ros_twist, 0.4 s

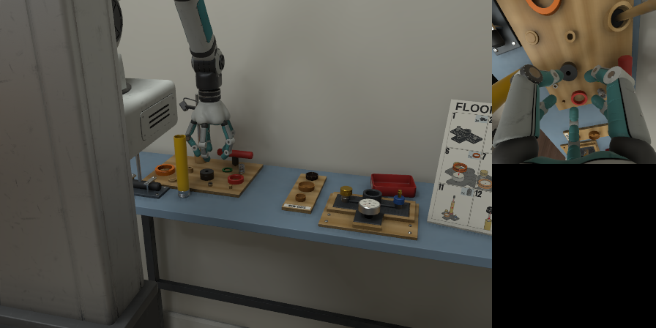R 650 11 850, -1 0 -100, 27 -96 0, 65, tips 0 -41 147, 38 -12 147, 24 32 146, -24 33 146, -38 -12 147. Base. Camera -592 -443 1356, 89 26 -38, 27 -96 -2

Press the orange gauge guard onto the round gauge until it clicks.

twist: {linear: {x: 0.009, y: 0.268, z: -0.024}, angular: {x: 0.00, y: 0.00, z: 0.00}}
gripper: {position: 0.065}
thumb: {thumb_x: 0.000, thumb_y: 0.000, thumb_z: 0.000}
index: {index_x: 0.000, index_y: 0.000, index_z: 0.000}
middle: {middle_x: 0.000, middle_y: 0.000, middle_z: 0.000}
ring: {ring_x: 0.000, ring_y: 0.000, ring_z: 0.000}
little: {little_x: 0.000, little_y: 0.000, little_z: 0.000}
cmd_vel: {linear: {x: 0.000, y: 0.000}, angular: {z: 0.000}}
